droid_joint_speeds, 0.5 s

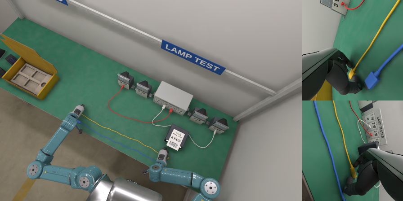R joints 118 12 -104 128 50 -99 83, 482 -36 -1, 19 -38 -90, 90 44 0, 19, tips 17 23 107, 17 71 107, 6 44 74. L joints 140 127 -112 124 49 -66 3, 382 616 -1, -6 43 -90, -99 -15 0, 16, tips 17 -26 106, 17 -69 107, 6 -44 74. Torso joints 87. Base. Camera 295 53 1289, 33 15 -93, 57 -82 6

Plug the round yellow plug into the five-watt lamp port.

[0.05, -0.21, -0.01, -0.14, 0.30, -0.24, 0.45, 0.79, 0.000, 0.000, -0.002, 0.000, 0.000, 0.002, 0.000, 0.000, 0.000, 0.00, 0.00, 0.01, 0.00, 0.01, -0.01, 0.00, 0.83, 0.000, 0.000, 0.000, 0.000, 0.000, 0.000, 0.000, 0.000, 0.000, -0.002, 0.000, 0.000, 0.000]
